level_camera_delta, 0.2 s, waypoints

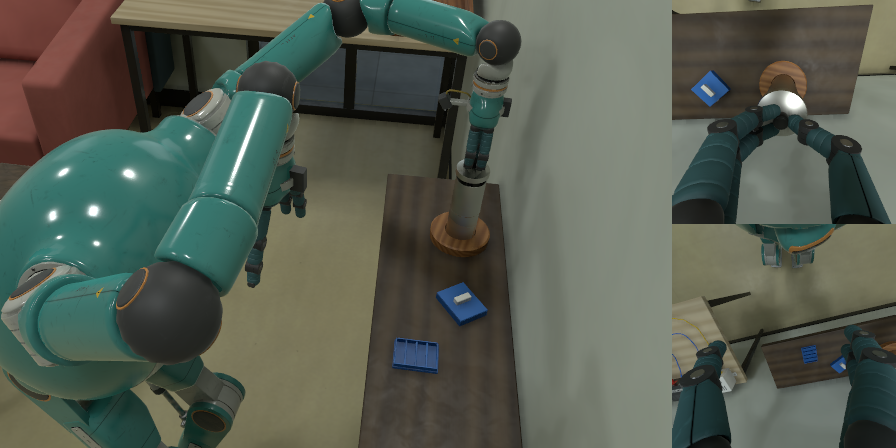R -67 653 694, 0 100 0, 31 0 95, 126, tips 0 -75 146, 12 74 147, -12 74 147. L 280 751 1029, 0 100 0, 21 0 98, 7, tips 0 12 144, 12 -12 146, -12 -12 146. Base. Camera 950, 2 67 74, 100 -3 0

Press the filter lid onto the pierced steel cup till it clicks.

R500500500 L500514499499501501493t500492496i500507497m500508497 B501499500
